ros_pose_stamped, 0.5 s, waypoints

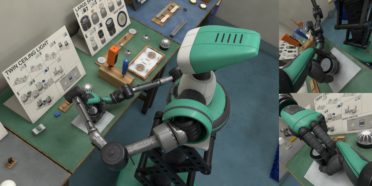R 448 88 35, 12 85 -51, 99 -14 1, 48, tips 15 14 124, 23 76 125, 6 77 125, -10 43 56, -22 42 51. L 447 88 87, 1 0 -100, 50 86 0, 72, tips 15 -3 124, 24 -90 125, 9 -91 125, -10 -40 64, -21 -39 59. Base. Camera 208 971 1384, 3 -64 -77, -95 -26 18
right_pose: {position: {x: 0.4477, y: 0.0881, z: 0.0355}, orientation: {x: -0.654, y: -0.573, z: -0.374, w: 0.322}}
right_gripper: {position: 0.0476}
right_thumb: {thumb_x: 0.0152, thumb_y: 0.0143, thumb_z: 0.1242}
right_index: {index_x: 0.0229, index_y: 0.0765, index_z: 0.1251}
right_middle: {middle_x: 0.0058, middle_y: 0.0773, middle_z: 0.1248}
right_ring: {ring_x: -0.0097, ring_y: 0.0429, ring_z: 0.0559}
right_little: {little_x: -0.0219, little_y: 0.0418, little_z: 0.0510}
left_pose: {position: {x: 0.4470, y: 0.0878, z: 0.0875}, orientation: {x: 0.261, y: 0.965, z: 0.000, w: 0.003}}
left_gripper: {position: 0.0723}
left_thumb: {thumb_x: 0.0148, thumb_y: -0.0032, thumb_z: 0.1243}
left_index: {index_x: 0.0237, index_y: -0.0899, index_z: 0.1253}
left_middle: {middle_x: 0.0086, middle_y: -0.0912, middle_z: 0.1249}
left_ring: {ring_x: -0.0099, ring_y: -0.0402, ring_z: 0.0644}
left_little: {little_x: -0.0211, little_y: -0.0389, little_z: 0.0587}
base: {forward: 0.0000, left: 0.0000, turn_left: 0.000}

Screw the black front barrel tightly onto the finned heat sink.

right_pose: {position: {x: 0.4485, y: 0.0885, z: 0.0347}, orientation: {x: -0.655, y: -0.575, z: -0.371, w: 0.322}}
right_gripper: {position: 0.0326}
right_thumb: {thumb_x: 0.0169, thumb_y: 0.0552, thumb_z: 0.1112}
right_index: {index_x: 0.0215, index_y: 0.0552, index_z: 0.1205}
right_middle: {middle_x: 0.0054, middle_y: 0.0594, middle_z: 0.1205}
right_ring: {ring_x: -0.0098, ring_y: 0.0422, ring_z: 0.0560}
right_little: {little_x: -0.0213, little_y: 0.0410, little_z: 0.0517}
left_pose: {position: {x: 0.4466, y: 0.0870, z: 0.0872}, orientation: {x: -0.245, y: 0.970, z: 0.000, w: 0.003}}
left_gripper: {position: 0.0724}
left_thumb: {thumb_x: 0.0151, thumb_y: -0.0031, thumb_z: 0.1243}
left_index: {index_x: 0.0237, index_y: -0.0904, index_z: 0.1253}
left_middle: {middle_x: 0.0075, middle_y: -0.0917, middle_z: 0.1254}
left_ring: {ring_x: -0.0099, ring_y: -0.0402, ring_z: 0.0661}
left_little: {little_x: -0.0208, little_y: -0.0390, little_z: 0.0590}
base: {forward: 0.0001, left: -0.0001, turn_left: 0.000}
